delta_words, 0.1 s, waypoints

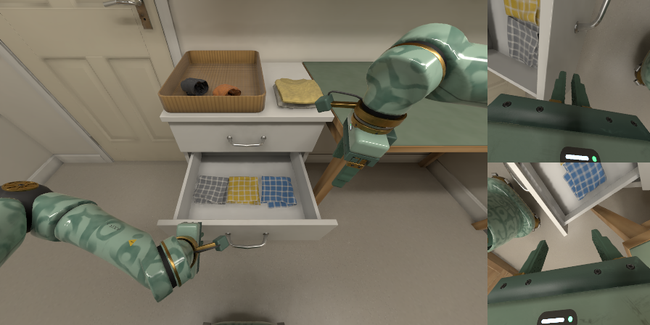R 220 294 233, -1 100 0, 35 1 94, 80. L -130 507 132, 0 90 44, 0 44 -90, 12. Base. Head 0 50. Camera 1109, 0 77 64, 100 0 0

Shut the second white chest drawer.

R down 1 ccw 1 L left 1 down 7 away 5 tipaway 2 B500501500 E501499
